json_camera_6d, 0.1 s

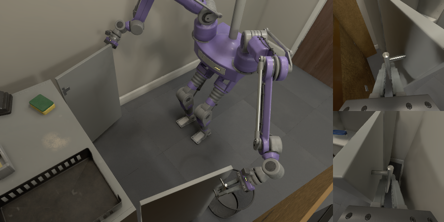R -415 -334 1477, -54 84 4, -78 -52 35, 12. L 233 347 1001, -79 50 36, -22 -77 60, 12. Camera 1666, 6 -62 -78
{"right": {"position": [-0.415, -0.334, 1.477], "rotation": [-0.318, -0.157, -0.935, -0.777, -0.521, 0.352], "gripper": 0.012}, "left": {"position": [0.233, 0.347, 1.001], "rotation": [-0.576, -0.394, -0.716, -0.215, -0.772, 0.598], "gripper": 0.012}}

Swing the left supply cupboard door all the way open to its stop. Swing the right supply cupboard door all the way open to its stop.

{"right": {"position": [-0.425, -0.337, 1.479], "rotation": [-0.322, -0.171, -0.931, -0.766, -0.530, 0.362], "gripper": 0.000}, "left": {"position": [0.235, 0.355, 0.995], "rotation": [-0.576, -0.387, -0.720, -0.227, -0.770, 0.596], "gripper": 0.000}}
